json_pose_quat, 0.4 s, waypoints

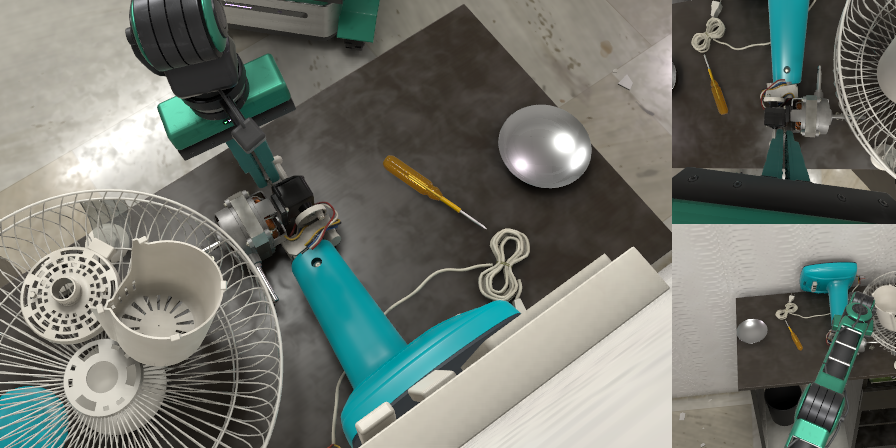R 1052 218 73, 5 19 -98, 55 -82 -14, 5. Camera 1404 372 901, -34 -6 -94, -17 98 0
{"arm": {"position": [1.052, 0.218, 0.073], "rotation": [0.087, -0.954, -0.283, -0.050], "gripper": 0.005}}

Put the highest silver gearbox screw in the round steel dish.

{"arm": {"position": [1.051, 0.217, 0.072], "rotation": [0.092, -0.934, -0.342, -0.053], "gripper": 0.000}}
